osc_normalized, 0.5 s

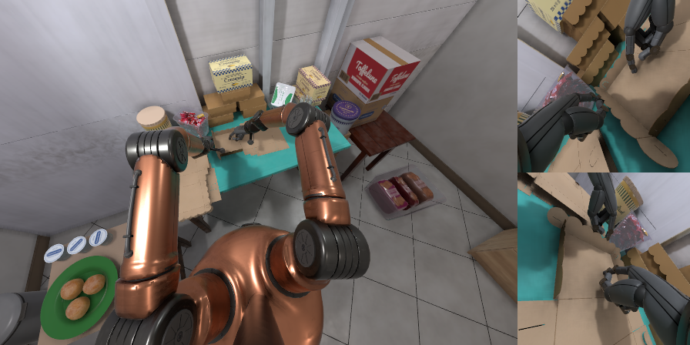R 646 -158 2, 6 6 -100, 73 68 8, 0, tips 27 66 79, 24 93 102, 4 34 54, -8 32 49. L 644 -3 13, 14 -3 -99, -97 19 -14, 0, tips 28 -66 79, 26 -91 102, 4 -34 54, -8 -32 49. Camera 41 -25 714, 47 -19 -86, -37 -93 0

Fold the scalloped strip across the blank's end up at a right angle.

[0.001, 0.002, 0.000, 0.000, 0.000, 0.001, 1.00, 0.000, 0.000, 0.000, 0.000, 0.000, 0.000, 0.000, 0.000, 0.000, 0.000, 0.000, 0.000, 0.051, 0.031, 0.007, 0.004, -0.006, -0.489, 1.00, 0.000, 0.000, 0.000, 0.000, 0.000, 0.000, 0.000, 0.000, 0.000, 0.000, 0.000, 0.000]
